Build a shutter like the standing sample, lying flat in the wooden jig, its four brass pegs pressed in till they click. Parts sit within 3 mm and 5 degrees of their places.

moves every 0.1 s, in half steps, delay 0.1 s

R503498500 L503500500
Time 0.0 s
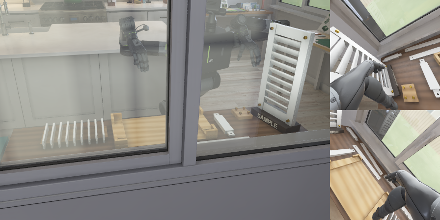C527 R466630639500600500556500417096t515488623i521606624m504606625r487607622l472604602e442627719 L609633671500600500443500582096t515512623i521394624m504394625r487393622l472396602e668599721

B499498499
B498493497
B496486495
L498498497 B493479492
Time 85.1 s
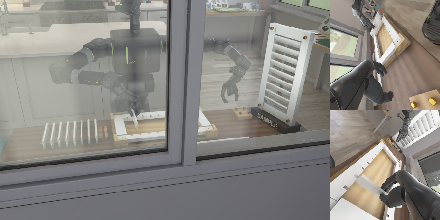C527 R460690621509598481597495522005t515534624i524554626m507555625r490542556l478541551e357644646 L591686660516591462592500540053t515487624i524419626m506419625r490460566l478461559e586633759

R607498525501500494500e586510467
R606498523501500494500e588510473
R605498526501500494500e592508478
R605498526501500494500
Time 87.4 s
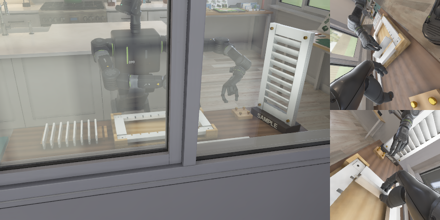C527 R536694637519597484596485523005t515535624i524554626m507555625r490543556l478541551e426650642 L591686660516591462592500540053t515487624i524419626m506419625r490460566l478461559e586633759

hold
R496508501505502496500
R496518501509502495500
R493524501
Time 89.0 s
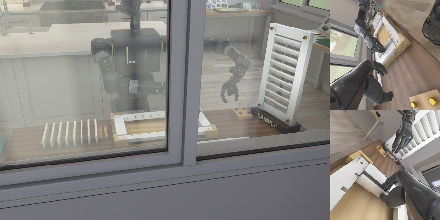C527 R537702637521597487596482521005t515535624i524554626m507555625r490543556l478541551e426656644 L591686661516591461592500540053t515487624i524419626m506419625r490460566l478461559e586633759

hold
R496500501t502513496i499492497m499494497
R496498501t501504499i500497499m500498499
Rt500499500i500501500m500501500
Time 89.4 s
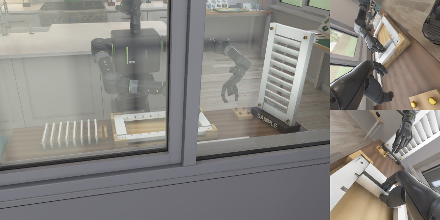C527 R537702637521597487596482521005t515534624i524554626m507555625r490543556l478541551e426656644 L591686660516591462592500540053t515487624i524419626m506419625r490460566l478461559e586633759

R497496502t500499500i499501500m500501500
R495482504t500499500i499502500m500502500e499484496
R490466503t500498500i499502500m500502500
R478454497t500495500i499507500m500506500r500499501l500499501
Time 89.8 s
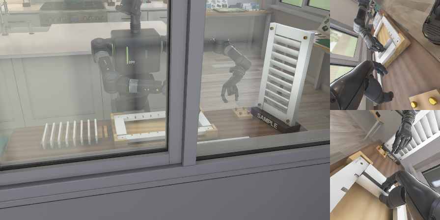C527 R536700637521597487596482521009t515532625i524556626m507557625r490543556l478541551e426655644 L591686660516591461592500540053t515487624i524419626m506419625r490460566l478461559e586633759

R461452490t500494500i500510499m500509500r500499504l501498503
R432466482500500503500t500497500l501499505
R406486478498500504500i501504499m499504500r500499507l500499504
R394496477498500504500r500499505e407492480
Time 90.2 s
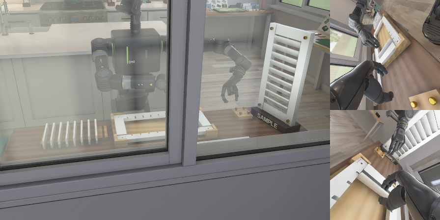C527 R523693634519597486596484521024t515527625i523566625m507566625r490541561l479539556e412651639 L591686660516591461592500540053t515487624i524419626m506419625r490460566l478461559e586633759

R393498478498500504500r500499504l500500502
R393498478499500506500r500500502
R391498479499498506500l501500502
R392498476499498506500r500500501
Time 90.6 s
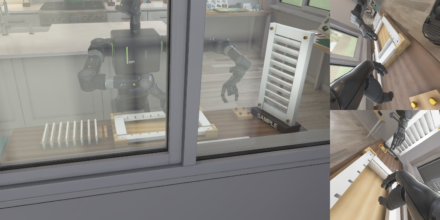C527 R503692630517597485597486521024t515527625i524566625m506566625r490540565l478539558e397650637 L591686660516591461592500540053t515487624i524419626m506419625r490460566l478461559e586633759

R392498476498500504500l500500502e408488510
R393498478498500504500l500500501
R393498478499500506500
R393498478499500506500
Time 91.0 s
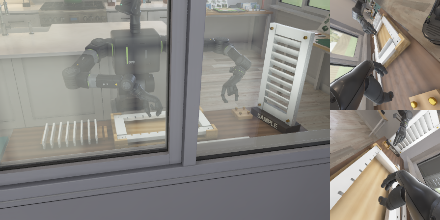C527 R480692625514598483597490522024t515527625i524566625m506566625r490540566l479539559e376648639 L591686660516591461592500540053t515487624i524419626m506419625r490460566l478461559e586633759

R392498476499498506500
R393498475498498504500
R394498477498500504500e425482537
R396498478498500504500
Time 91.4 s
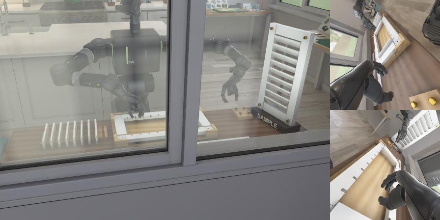C527 R457692620511598482597493522024t515527625i524566625m506566625r490540566l479539559e358646646 L591686660516591461592500540053t515487624i524419626m506419625r490460566l478461559e586633759

R394496477499500506500
R394498477499500506500
R392500476
R393498478498498504500
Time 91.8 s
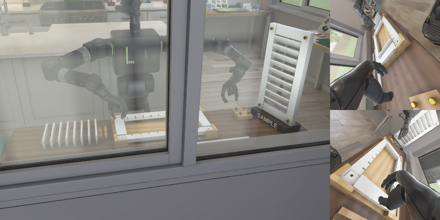C527 R434692615508598481597496522024t515527625i524566625m506566625r490540566l479539559e344643656 L591686661516591461592500540053t515487624i524419626m506419625r490460566l478461559e586633759

R394500477e457480542
R403508478499500506500
R415516480
R447526488500500503500
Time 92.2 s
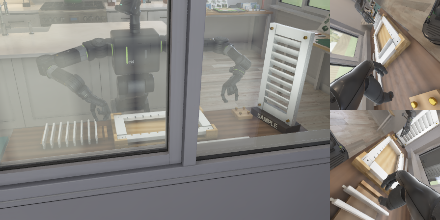C527 R411694610505598480597499523024t515527625i524566625m506566625r490540566l479539559e333640667 L591686661516591461592500540053t515487624i524419626m506419625r490460566l478461559e586633759

R479532496
R497522500
hold
hold
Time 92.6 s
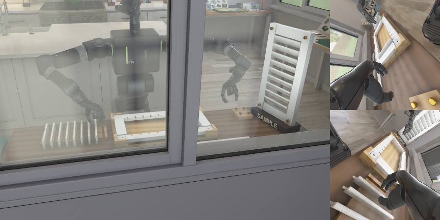C527 R408698610505598480597500523024t515527625i524566625m506566625r490540566l479539559e333641668 L591686661516591462592500540053t515487624i524419626m506419625r490460566l478461559e586633759

hold
hold
hold
R500500500
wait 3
R500516500t500506500i500496500m500495500
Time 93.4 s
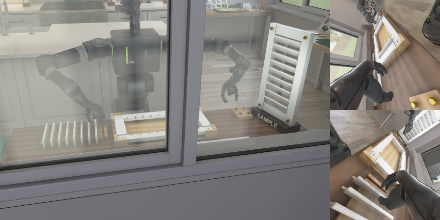C527 R408698610505598480597500523024t515527625i524566625m506566625r490540566l479539559e333641667 L591686661516591461592500540053t515487624i524419626m506419625r490460566l478461559e586633759

R500532500
R498532501t500506500i500496500m500495500
R498522501t500505500i500496500m500495500
R498512501t500505500i500496500m500495500
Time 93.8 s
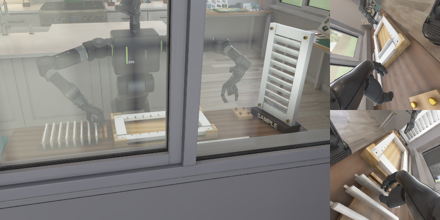C527 R408704610505598480597500523011t515534625i524561625m506560625r490540566l479539559e333643667 L591686661516591461592500540053t515487624i524419626m506419625r490460566l478461559e586633759

Rt500505500i500496500m500495500
Rt500501499i500495500m500500499
Rt500500499i500495500m500500499
Rt500507498i499499499m500497499
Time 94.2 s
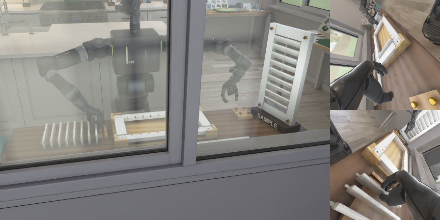C527 R408705610505598480597500523008t515535625i524557626m506558625r490540566l479539559e333643667 L591686661516591461592500540053t515487624i524419626m506419625r490460566l478461559e586633759

R500498500t501515496i499497498m500494498r500500498l500500498
R500496500t502520493i498494497m500492497r500500497l501500497
R500490500t502519493i498492497m499490496r500500497
R500476500r500500497l501501497
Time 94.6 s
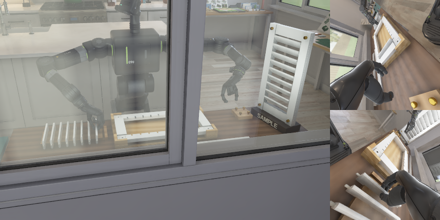C527 R408704610505598480597500523005t515538624i524558625m507558626r490540563l479539557e333643667 L591686661516591461592500540053t515487624i524419626m506419625r490460566l478461559e586633759

R500462500r500500497
R506442501r500500497l500500498
R517430505t502518494m500490495r500500497l500500498
R551446513500500497500e512488483
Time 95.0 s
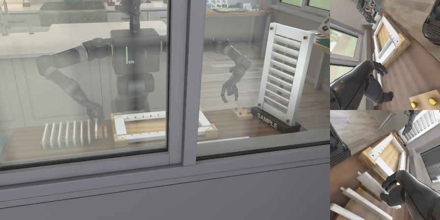C527 R410693610505598480597500523005t515538624i523558625m506557626r490540560l479540554e333640667 L591685661516591461592500540053t515487624i524419626m506419625r490460566l478461559e586633759

R585470520r500501497l500501498e530496464
R603488523500500497500
R607496525502500496500
R606498523501500494500r499501499l500501499
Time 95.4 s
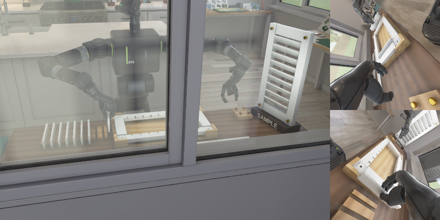C527 R430690614507598481597498523005t515538625i523558625m507557625r490541557l479541552e341641658 L591686661516591462592500540053t515487624i524419626m506419625r490460566l478461559e586633759

R606498523501500494500
R605498526501500494500
R605498526r500502499e569508455
R604498525501500494500e573504457
